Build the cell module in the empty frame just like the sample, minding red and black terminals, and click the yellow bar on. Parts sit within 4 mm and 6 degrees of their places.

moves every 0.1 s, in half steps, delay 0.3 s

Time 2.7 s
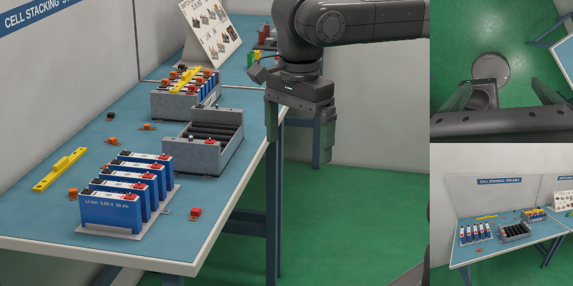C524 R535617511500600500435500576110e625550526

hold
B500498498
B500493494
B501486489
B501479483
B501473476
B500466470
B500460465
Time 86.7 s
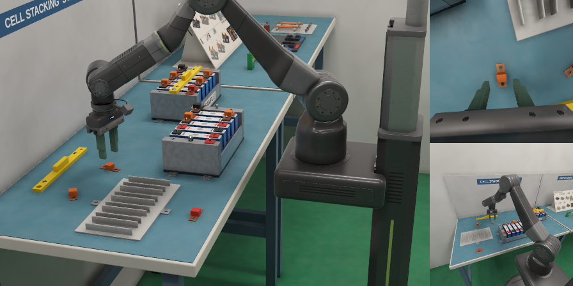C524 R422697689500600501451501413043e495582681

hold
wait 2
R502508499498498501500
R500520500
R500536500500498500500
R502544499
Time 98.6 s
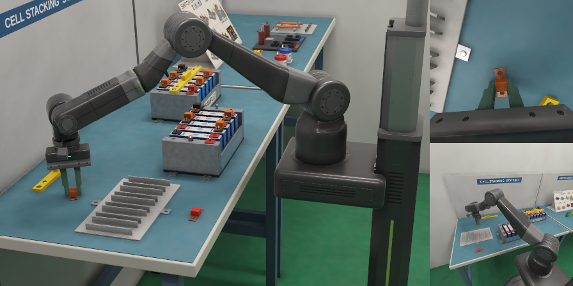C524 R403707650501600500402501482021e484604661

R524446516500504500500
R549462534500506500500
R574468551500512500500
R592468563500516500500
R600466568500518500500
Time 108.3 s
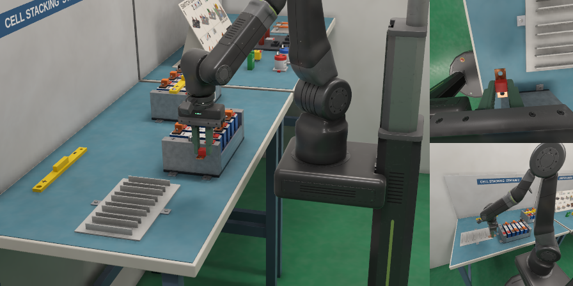C524 R491678655500600499404500530021e553552679

R513500566
R506506534
R502506514
hold
hold
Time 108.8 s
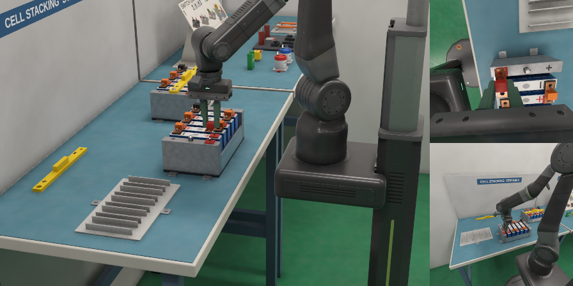C524 R496674679500600500404501529021e561550687

hold
R498510501500498500500
R498524501
R501528502
R501526502
R501522502
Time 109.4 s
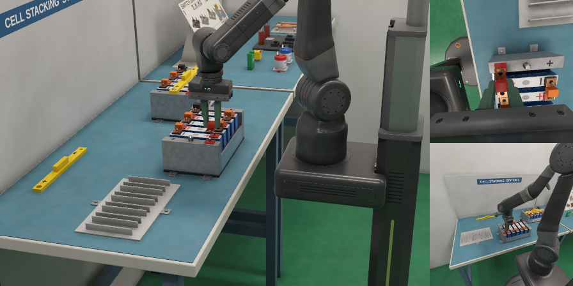C524 R496675680500600500404500528021e560550686

R500518500
hold
hold
hold
R500502500500500500513
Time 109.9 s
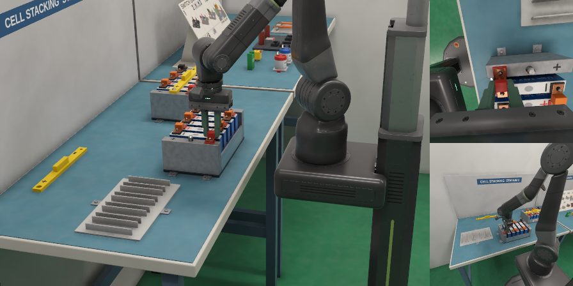C524 R496682680500600500404500528021e554551684

hold
hold
hold
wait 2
R503490501
R503476501
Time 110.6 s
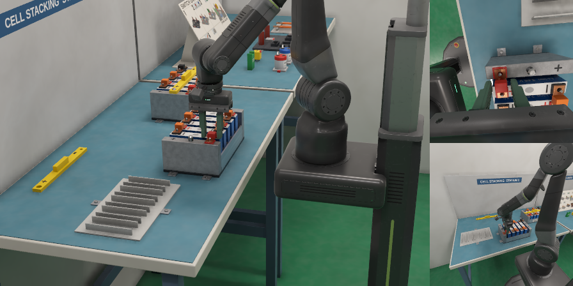C524 R496682680500600500404500528034e553551684

R494464502
R481462501
R454470504500500500504
R421484507
R395496509
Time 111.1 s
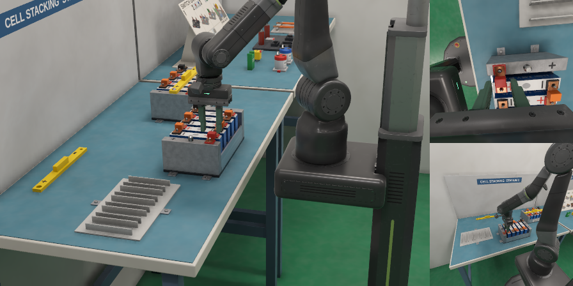C524 R494676680500600500404500528034e558550686

R383502510
R379504512
R379506512
R379506512
R379506512
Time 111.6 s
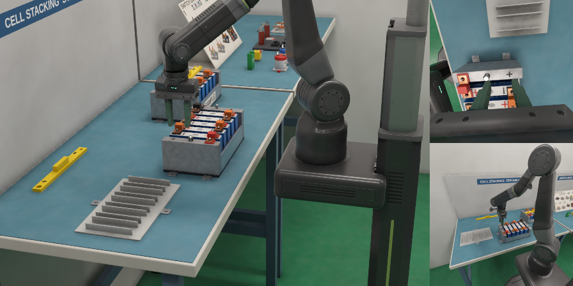C524 R467674683501600500404501528038e537556683

R378508510
R378508510
R381508511
R381508511
R381508511499500503500
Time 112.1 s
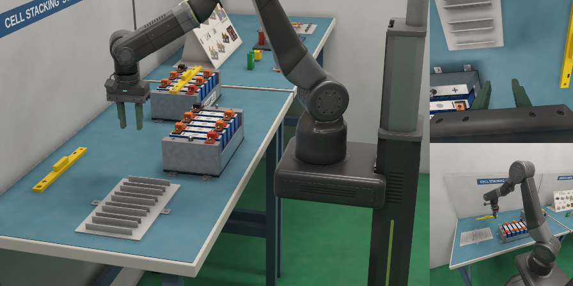C524 R434676685501600500404501528038e512569681

R381508511
R384508512
R389510510
R412510507
R444512506
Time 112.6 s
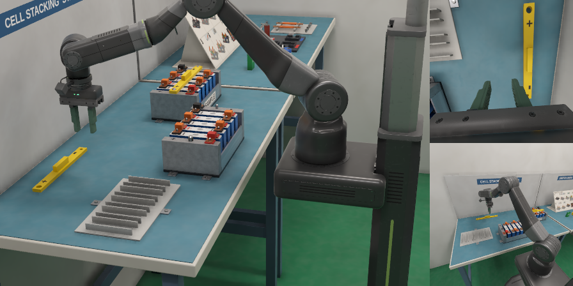C524 R401679688501600500404501528038e488590682

R474508505
hold
R500498500
hold
hold
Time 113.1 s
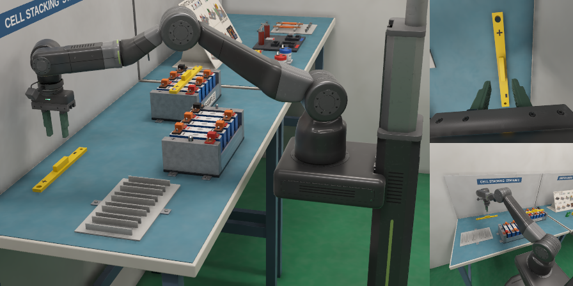C524 R387682689500600500404500528038e478605682

R501512502
R498530501
R498554501
R502570499
R504576500
R503568501
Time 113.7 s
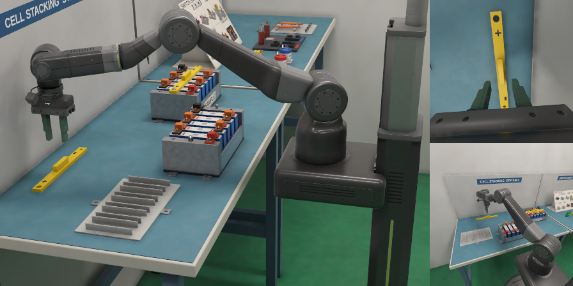C524 R386687689500600500404500528038e477607682

R503552501
R501532502
R503514501
R503504501
R503498501
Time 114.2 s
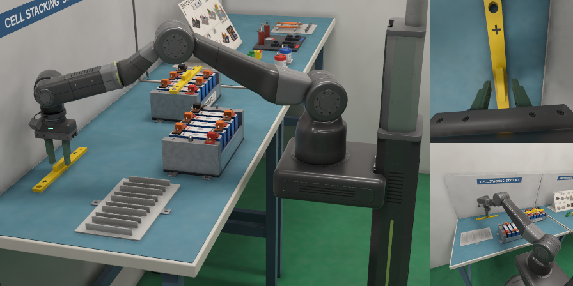C524 R386705689500600500404500528038e474615681

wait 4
R503496503
hold
hold
hold
R503498501500500500462
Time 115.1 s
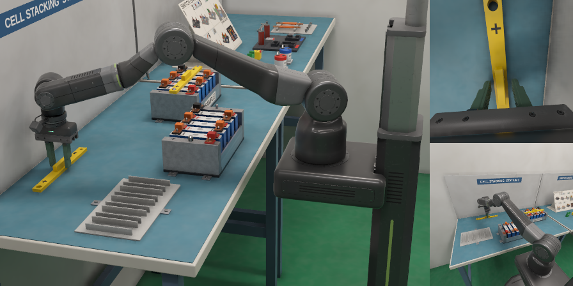C524 R387705689500600500404500528038e474615682

hold
hold
hold
hold
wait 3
R503488501
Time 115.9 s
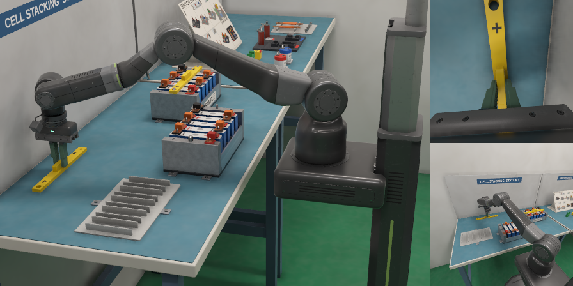C524 R387705689500600500404500528013e474615682

R503472501
R502448499
R503426501
R514424503
R538446508
R569466514
R600472521
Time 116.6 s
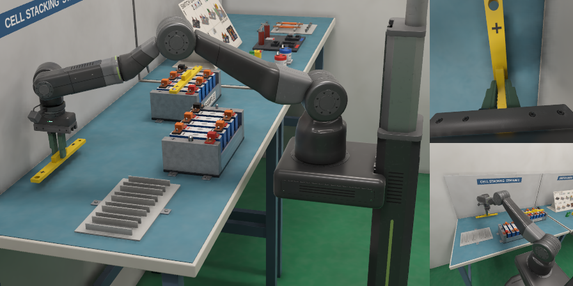C524 R387693689500600500404500528013e477608682

R620470523
R629468524
R629468524
R629468524
R627468524
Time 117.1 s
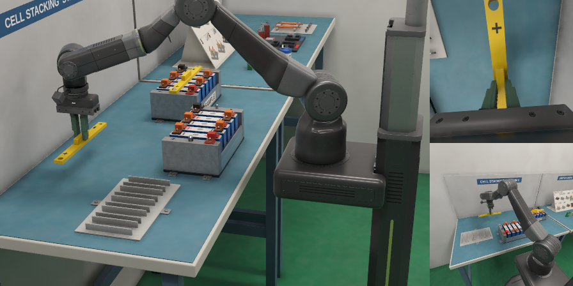C524 R410685694499600500404499528013e495582685

R628468526
R628468526
R629468524
R629472524
R629474524
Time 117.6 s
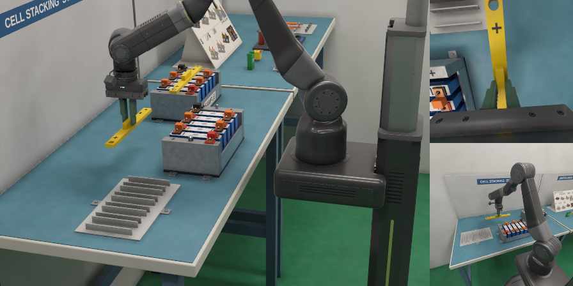C524 R444677700499600500404500528013e521562688

R626480525
R620488523
R599498519
R566506511
R533510506
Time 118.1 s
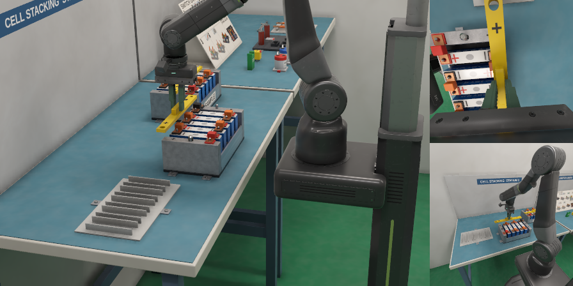C524 R478670707499600500404499528013e550552691

R512506503
hold
R500500500500502500500
hold
hold
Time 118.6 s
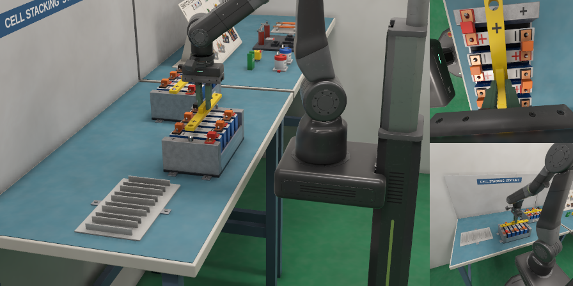C524 R490672709500600500404500528013e556551691

R500512500
R500524500
R500530500
R500526500
R502522499
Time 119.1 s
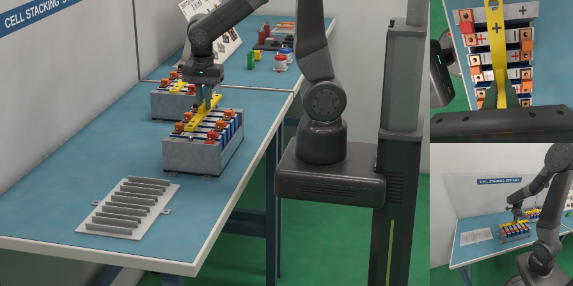C524 R490673709500600500404500529013e555551691

R502518499
hold
hold
R502502499
hold
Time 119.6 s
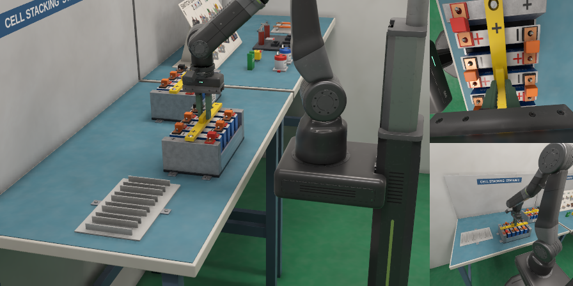C524 R490680709500600500404500529013e549552691

hold
R502506499
R502512499
R502520499
R502526499
R502530499
R501532497
hold
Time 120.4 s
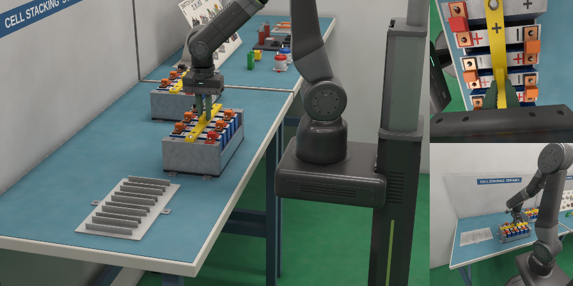C524 R490680709500600500404500529013e548552692

R498500501500500500500
hold
hold
hold
hold
